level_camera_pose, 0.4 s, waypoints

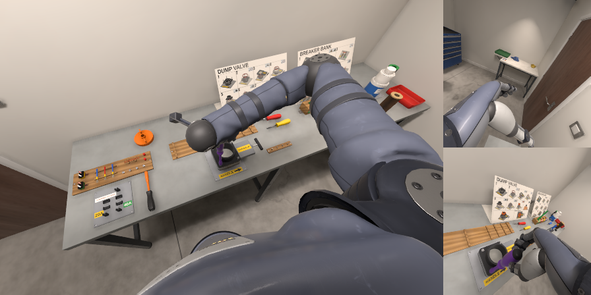R -5 490 343, -2 99 10, 54 -8 84, 20, tips 14 29 124, 23 65 125, 6 63 125, -11 43 56, -22 42 51. L -506 152 99, -65 54 53, 63 0 78, 96, tips 15 12 123, 21 -106 124, 4 -106 125, -13 -107 122, -28 -104 102. Base. Head -22 57. Camera 1615, 0 84 54, 100 0 0
R499622336498599510554492584020t500500500i500500500m500500500r500500500l500500500 L374538275435554553563500578096t500500500i500500500m500500500r500500500l500500500 B500500500 E500500

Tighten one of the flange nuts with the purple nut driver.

R499621336500599510563492577006t504526491i497481493m500492497 L373538275435554553563500578096 E501499
